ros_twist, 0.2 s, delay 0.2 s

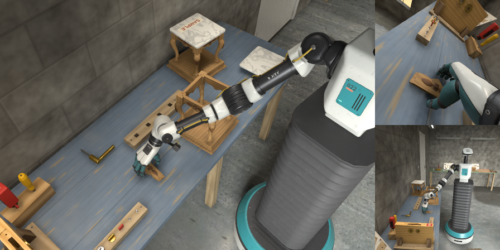R 540 -490 20, 0 0 -100, 100 2 0, 75, tips 15 2 125, 21 91 126, 4 92 125, -13 92 121, -27 90 109. Base. Camera 907 169 1268, -41 -46 -79, -75 67 0

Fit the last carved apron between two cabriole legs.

twist: {linear: {x: -0.002, y: 0.000, z: 0.001}, angular: {x: 0.00, y: 0.00, z: 0.00}}
gripper: {position: 0.075}
thumb: {thumb_x: 0.000, thumb_y: 0.000, thumb_z: 0.000}
index: {index_x: 0.000, index_y: 0.000, index_z: 0.000}
middle: {middle_x: 0.000, middle_y: 0.000, middle_z: 0.000}
ring: {ring_x: 0.000, ring_y: 0.000, ring_z: 0.000}
little: {little_x: 0.000, little_y: 0.000, little_z: 0.000}
cmd_vel: {linear: {x: 0.000, y: 0.000}, angular: {z: 0.00}}
